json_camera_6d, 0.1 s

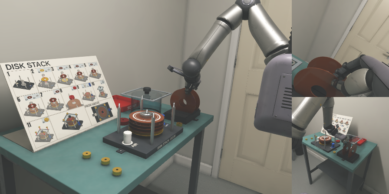R 188 -25 1074, -20 74 64, 63 -40 66, 0, tips 12 35 103, 20 44 105, 7 44 105, -8 36 47. Base. Camera 388, 5 -96 -27
{"arm": {"position": [0.188, -0.025, 1.074], "rotation": [-0.747, -0.539, 0.389, 0.634, -0.401, 0.661], "gripper": 0.000, "thumb": [0.012, 0.035, 0.103], "index": [0.020, 0.044, 0.105], "middle": [0.007, 0.044, 0.105], "ring": [-0.008, 0.036, 0.047]}, "base": [0.000, 0.000, 0.000]}

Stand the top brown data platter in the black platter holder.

{"arm": {"position": [0.188, -0.023, 1.074], "rotation": [-0.747, -0.539, 0.389, 0.635, -0.402, 0.660], "gripper": 0.000, "thumb": [0.014, 0.048, 0.098], "index": [0.019, 0.038, 0.103], "middle": [0.005, 0.036, 0.101], "ring": [-0.008, 0.035, 0.047]}, "base": [0.000, 0.000, 0.000]}
